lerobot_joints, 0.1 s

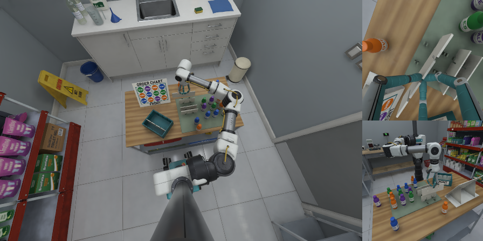R joints 88 37 -84 90 86 -94 -121, 656 -190 956, 1 0 -100, -99 11 -1, 0, tips 0 -7 199, 4 4 199, -5 4 198. Torso joints 354. Base. Camera 64 -22 1854, 36 -9 -93, -24 -97 0
{"j1.pos": 88.4, "j2.pos": 37.0, "j3.pos": -83.6, "j4.pos": 90.0, "j5.pos": 86.4, "j6.pos": -94.0, "j7.pos": -120.9, "grip.pos": 0, "thumb_x.pos": 0.0, "thumb_y.pos": -7.2, "thumb_z.pos": 198.5, "index_x.pos": 3.7, "index_y.pos": 4.0, "index_z.pos": 199.0, "middle_x.pos": -5.2, "middle_y.pos": 4.0, "middle_z.pos": 197.9, "t1.pos": 354.4, "forward.pos": 0.0, "left.pos": 0.0, "turn_left.pos": 0.0}

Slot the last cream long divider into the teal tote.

{"j1.pos": 89.2, "j2.pos": 35.0, "j3.pos": -82.8, "j4.pos": 97.2, "j5.pos": 88.3, "j6.pos": -95.9, "j7.pos": -103.2, "grip.pos": 6, "thumb_x.pos": 0.0, "thumb_y.pos": 8.8, "thumb_z.pos": 192.5, "index_x.pos": -13.3, "index_y.pos": -10.0, "index_z.pos": 190.1, "middle_x.pos": 8.8, "middle_y.pos": -7.0, "middle_z.pos": 190.9, "t1.pos": 353.4, "forward.pos": 0.0, "left.pos": 0.1, "turn_left.pos": 0.0}
